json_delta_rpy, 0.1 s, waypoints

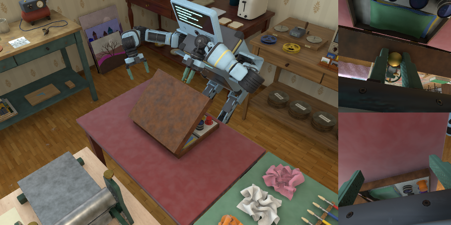R 501 -254 127, 5 42 -90, -100 10 0, 110. L 490 148 274, 56 -1 -83, 1 100 -1, 22. Base. Camera 1343 977 1126, -49 -56 -67, -73 68 -4

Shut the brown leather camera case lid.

{"right": {"position": {"x": 0.0, "y": -0.5, "z": 0.4}}, "left": {"position": {"x": -15.5, "y": -0.8, "z": -14.1}, "rotation": {"roll": -0.1, "pitch": -2.6, "yaw": 0.2}, "grip": 0.13}, "base": {"forward": -0.5, "left": 0.0, "turn_left": 0.0}}
